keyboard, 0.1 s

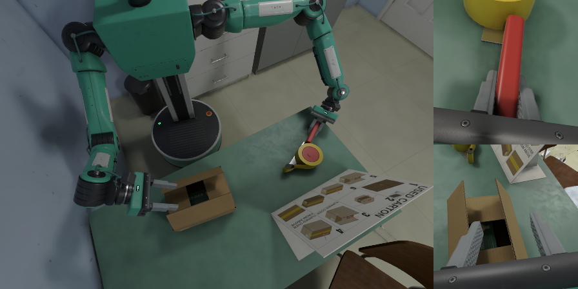R -149 595 101, 84 55 0, 20 -30 -93, 60. L 446 863 452, -40 66 -64, -85 0 53, 22. Base. Camera 1658, -3 91 41, 100 3 0

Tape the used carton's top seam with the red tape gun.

R> d1 z40 L> r18 s1 x22
